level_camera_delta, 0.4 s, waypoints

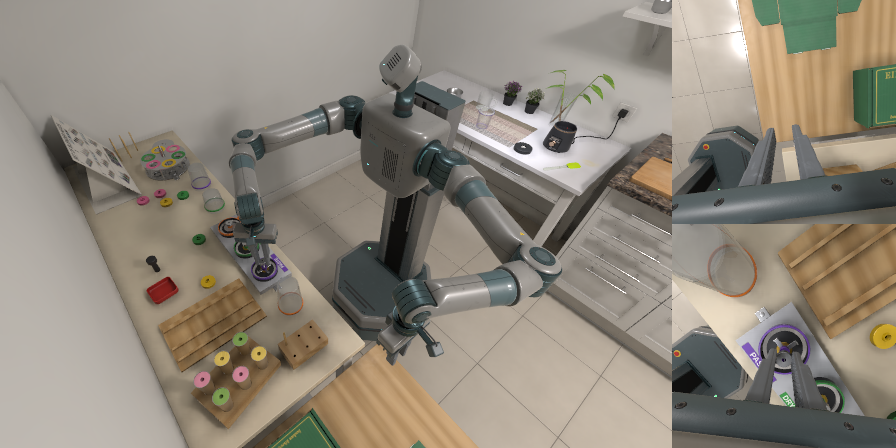R -251 965 743, 0 100 0, -100 0 6, 23. L 156 872 371, -1 100 0, -77 0 -64, 27. Base. Camera 1048, 0 72 69, 100 0 0

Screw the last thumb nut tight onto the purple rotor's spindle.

R500517500500500500477 L500500500500500500500 B500500500
